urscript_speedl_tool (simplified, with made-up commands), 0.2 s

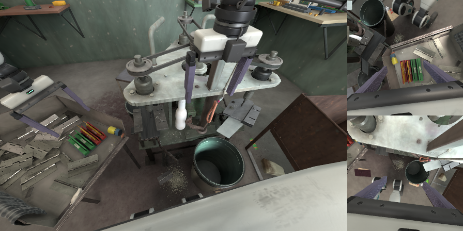R 110 247 286, 0 100 0, 97 0 24, 128. L -406 391 294, 28 96 -4, -53 12 -84, 128. Head -14 51. Camera 1150, 0 77 63, 100 0 0

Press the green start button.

right: speedl(in_tool([0.000, 0.000, 0.073, 0.00, 0.00, 0.00]), a=5)
right: rq_move(0)
left: speedl(in_tool([-0.019, 0.009, 0.070, 0.00, 0.00, 0.00]), a=5)
left: rq_move(0)
set_head([0.00, 0.00])
